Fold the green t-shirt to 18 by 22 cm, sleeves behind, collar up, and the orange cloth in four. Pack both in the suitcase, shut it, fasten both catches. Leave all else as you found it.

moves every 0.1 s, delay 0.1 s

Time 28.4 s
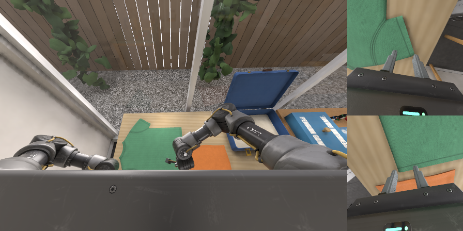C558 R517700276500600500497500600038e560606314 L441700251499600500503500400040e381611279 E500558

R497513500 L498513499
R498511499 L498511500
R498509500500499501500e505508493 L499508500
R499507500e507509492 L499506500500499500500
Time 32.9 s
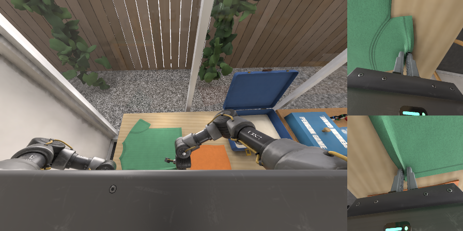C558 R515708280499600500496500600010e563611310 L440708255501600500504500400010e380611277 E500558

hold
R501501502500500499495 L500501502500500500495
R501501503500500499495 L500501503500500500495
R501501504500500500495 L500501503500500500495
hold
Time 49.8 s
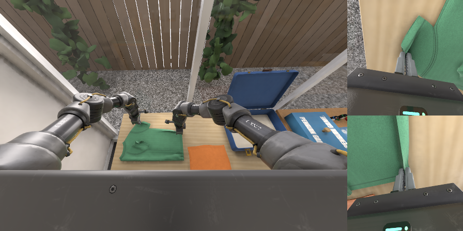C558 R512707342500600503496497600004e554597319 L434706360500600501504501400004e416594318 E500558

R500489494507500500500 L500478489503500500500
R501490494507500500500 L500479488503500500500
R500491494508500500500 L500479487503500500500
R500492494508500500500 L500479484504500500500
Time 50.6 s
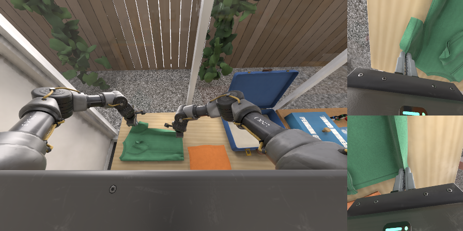C558 R512699338500597523496477597004e563595322 L435689350500599513504513401004e394582314 E500558

R501498494508500500500 L501488478508500499500
R501498495508500500500 L500493478508500500500
R500498495508500500500 L500495479509500500500
R500499495508500500500 L501496480509500500500
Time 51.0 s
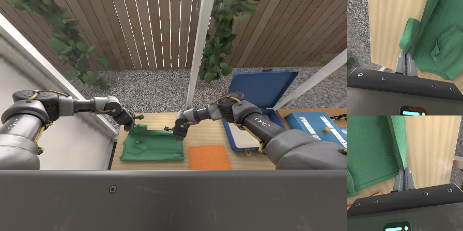C558 R513699336500594533496467594004e564596321 L435684342500597524504524403004e386581309 E500558

R500499496507500500500 L500497480508500500500
R500499497506500500500 L501498483507500500500
R500500497505500500500e497500500 L501499485506500500500
Re497499500 L501500491504500500500
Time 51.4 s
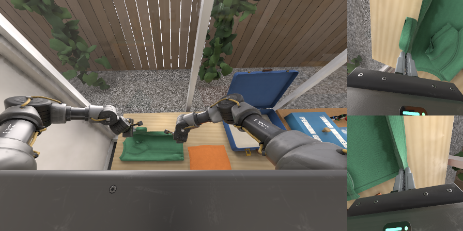C558 R513698335500591542496458591004e564598320 L435683334500594534504534406004e380583304 E500558

R500500499
L500500499
hold
hold
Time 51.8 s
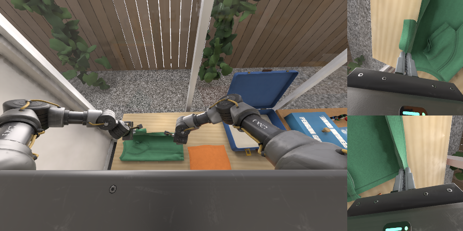C558 R513698334499590544496456590004e563598320 L435683332500593537504537407004e379584302 E500558

L500500500
hold
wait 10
R500500499502500500500 L500501496502500500500
R500501498503500500500 L501502492503500500500e497503496
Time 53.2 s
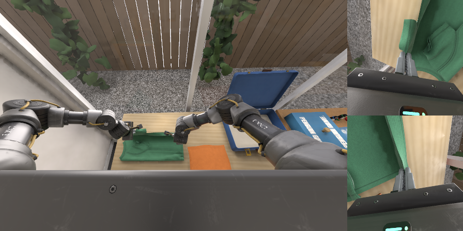C558 R513698334500590544496456590004e563598320 L435683332500593537504537407004e379584302 E500558

R500502497504500500500 L501503488504500500500e496505494
R500501497505500500500 L501503488505500500500
R500502497507499500500 L500506486506500500500
R500502496507499500500 L501507486507500500500
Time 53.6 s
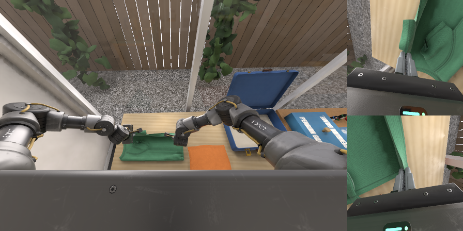C558 R513699333499586550496450586004e562599319 L436684327500590544504544410004e377587298 E500558

R500503495507500500500 L500508485507500500500
R500502496507500500500 L501508485508500499500
R500503496508500500500 L501509486508500499500
R500503497508500500500 L501511486509500500500e505522488
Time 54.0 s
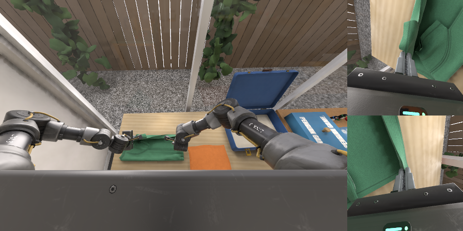C558 R513700332499582557495443582004e562602317 L436687322500586551505551414004e376590294 E500558

R500504496508500500500 L501513487509500500500e510528487
R501504497508500500500 L500514487509500500500e513533484
R500504497508500500500 L499514489509500500500e515534483
R500504498508500500500 L500514490509500500500e514535479
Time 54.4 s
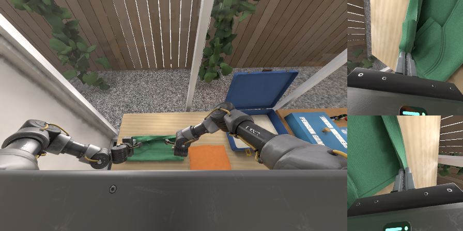C558 R513701330499576565496435576004e559605315 L436692317500580559505559420004e378600289 E500558

R501504497507500500500 L500514492509500500500e512532476
R500503498507500500500 L501514493508500500500e510529474
R500503498507500500500 L501514494507500500500e509524477
R500504498506500500500 L501513494506500500500e509520480
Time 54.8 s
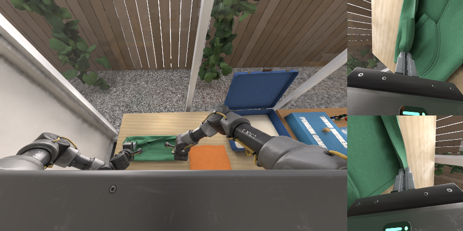C558 R513703330499569572496428569004e556607312 L436698313499574567505567426004e383611281 E500558

R501504498505500500500 L501511496505500500500e508516483
R501503500504500500500 L501509497504500500500e506513485
L501506498
R500500500501500500500
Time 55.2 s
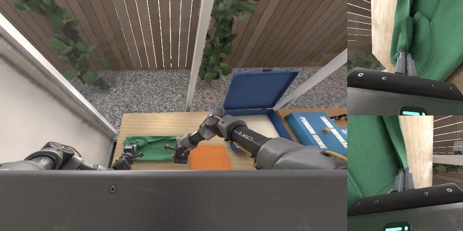C558 R513704329499565576496424565004e553609310 L436702312499570571504571430004e386618274 E500558

hold
hold
L500500500
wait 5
R501500499501500500500 L500500499501500500500
R501500498 L500501497e500504492
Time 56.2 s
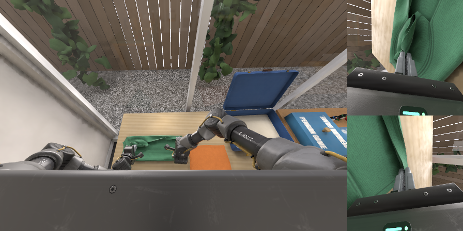C558 R513704329499564577496423564004e553609310 L436702312499570572504572430004e386618273 E500558

R500501497 L500501495501500500500e499505487
R500500496502500500500 L500501494502500501500e499506485
R500500495 L500500493e500506486
R500500495502500500500 L500501493502500500500e500506487
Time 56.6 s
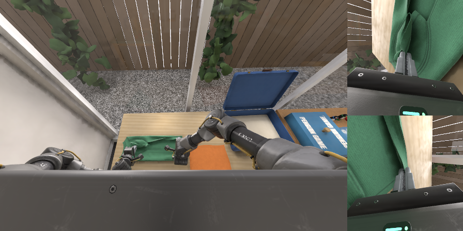C558 R513704328499563578496422563004e553610309 L436703310499568573504573432004e386620270 E500558

R500500496 L499500494e499504488
R500501498501500500500 L499501495501500500500e499504489
R500500499
hold
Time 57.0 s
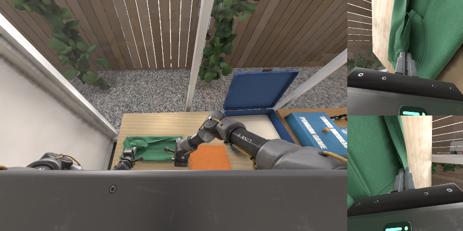C558 R513704327499562579496421562004e553611308 L436703308499567574504574433004e386622265 E500558

hold
hold
R500500500499500500515 L500499500498500500510
R500499499497500501508 L500499499497500500500
L500499499
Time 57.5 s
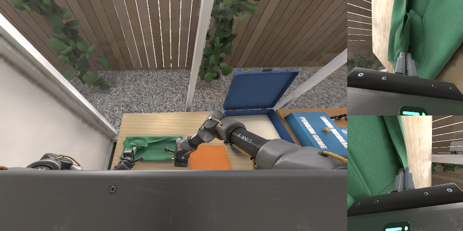C558 R513704327499562578496422562004e553611308 L436703308499568574504574432004e385622264 E500558

R500499499498500500500
R500500499
hold
hold
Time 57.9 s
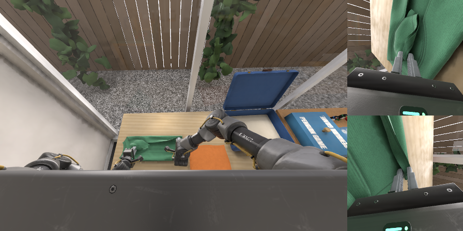C558 R513704326499564577496423564012e554611309 L436702308499569572504572431014e385621265 E500558

hold
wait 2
R500500499498500500500 L500500498497500500500
R500501498495500500500 L500500497495500500500
R501501496492500500500 L500501496494500500500
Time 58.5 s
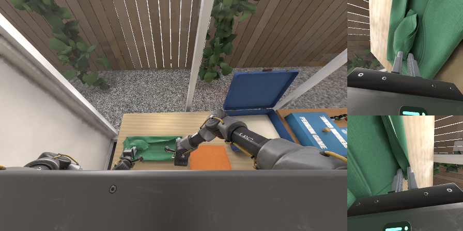C558 R513704326499566575496425566012e555610310 L436702307499571570504570429014e384620266 E500558

R501502495491500500500 L501501495493500500500
R501501494490500500500 L501501494492500500500
R500501493489500500500 L500501492492500500500
R499501492488500500500 L500502490491500500500
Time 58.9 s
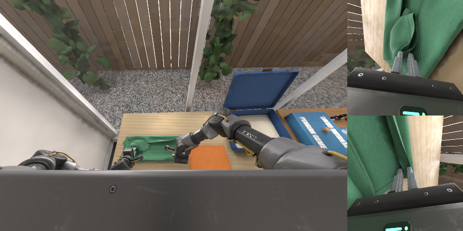C558 R513704324499574567496433574012e557609311 L436703305499577564504564423014e382618267 E500558

R500501491487500500500e510496504 L500501489490500500500
R500501489486500500500e509496504 L500500487490500500500
R501501487486500500500 L500500485489501500500
R501502486486500500500 L501501485489500499500
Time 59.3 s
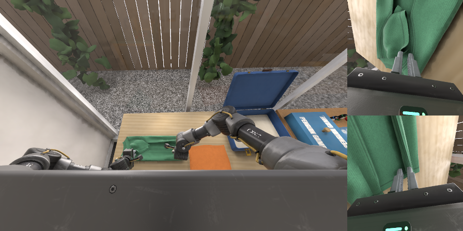C558 R513705320499585553495447585012e562608312 L436703300499584554504554416014e378614268 E500558

R501501486486500500500 L500499486489500499500
R501498487486500500500 L500496486489500500500
R500495489485500500500 L499492487488500500500
R499489491485500500500 L499488489488500500500
